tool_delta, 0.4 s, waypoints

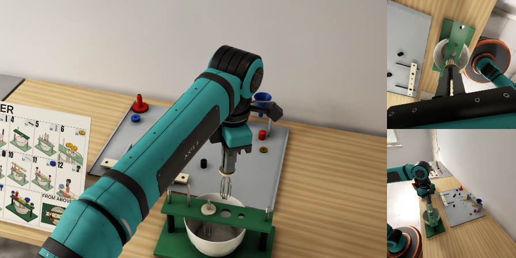R 72 682 736, -1 100 0, 28 1 -96, 7. Base. Camera 1801, 0 62 78, 100 0 0

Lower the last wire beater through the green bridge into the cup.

R503506533499500500493 B500500500
